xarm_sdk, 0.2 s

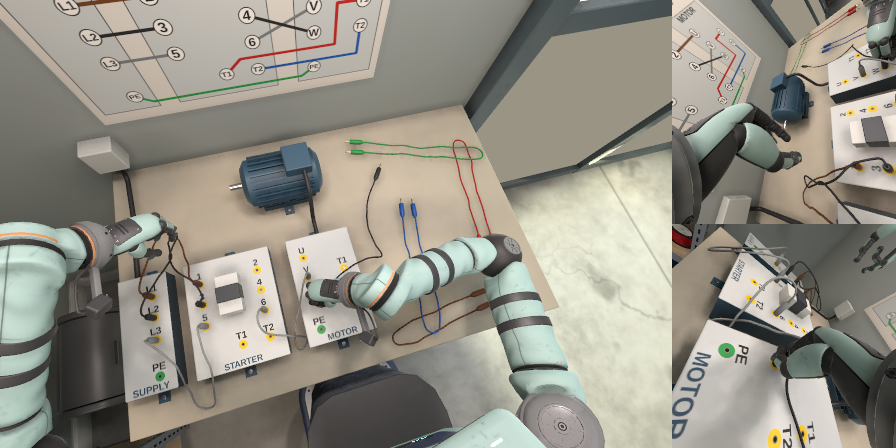R 409 55 72, 1 3 -100, 49 87 3, 0, tips 29 55 86, 17 35 53, 4 34 54. L 547 298 228, 0 0 -100, -61 79 0, 10, tips 13 -23 104, 13 -55 106, 6 -37 62. Base. Camera 331 86 781, 30 -14 -94, -27 -96 6
right.set_servo_cartesian([408.8, 55.0, 71.6, 178.2, -0.2, 150.9])
right.set_gripper_position(0)
right.move_thumb(29.0, 54.7, 85.8)
right.move_index(17.0, 35.0, 53.4)
right.move_middle(4.4, 34.4, 53.6)
left.set_servo_cartesian([547.1, 297.5, 228.5, -179.9, 0.2, -142.1])
left.set_gripper_position(108)
left.move_thumb(12.8, -22.9, 104.4)
left.move_index(12.7, -55.1, 105.5)
left.move_middle(5.6, -36.6, 62.2)
base.move(0.0, 0.0, 0.0)

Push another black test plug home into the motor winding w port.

right.set_servo_cartesian([409.5, 54.3, 71.4, 179.9, 0.0, 150.9])
right.move_thumb(28.6, 55.0, 85.6)
right.move_index(17.4, 36.1, 55.3)
right.move_middle(4.7, 34.0, 53.9)
left.set_servo_cartesian([549.3, 298.4, 227.1, -179.9, 0.1, -142.1])
left.set_gripper_position(107)
left.move_thumb(12.7, -23.0, 104.4)
left.move_index(12.6, -54.9, 105.5)
left.move_middle(5.5, -36.6, 62.4)
base.move(0.1, 0.0, 0.0)
